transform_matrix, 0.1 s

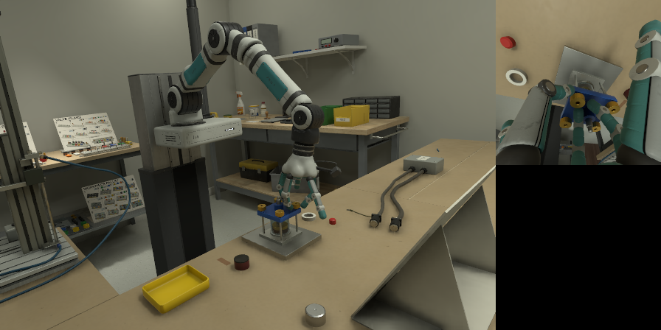R 649 -85 116, -14 -11 -98, -61 -78 17, 31, tips 0 -23 146, 112 -37 129, 13 20 146, -13 19 146, -112 -37 129. Camera 1165 -801 465, -68 70 -25, 73 68 -8
matrix: 0.783 -0.607 -0.136 0.649 -0.621 -0.776 -0.109 -0.085 -0.039 0.169 -0.985 0.116; gripper: 0.031; thumb: 0.000 -0.023 0.146; index: 0.112 -0.037 0.129; middle: 0.013 0.020 0.146; ring: -0.013 0.019 0.146; little: -0.112 -0.037 0.129

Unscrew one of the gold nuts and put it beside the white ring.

matrix: 0.439 -0.889 -0.133 0.649 -0.897 -0.426 -0.115 -0.084 0.046 0.170 -0.984 0.115; gripper: 0.024; thumb: 0.000 -0.018 0.146; index: 0.113 -0.037 0.129; middle: 0.011 0.016 0.146; ring: -0.011 0.016 0.146
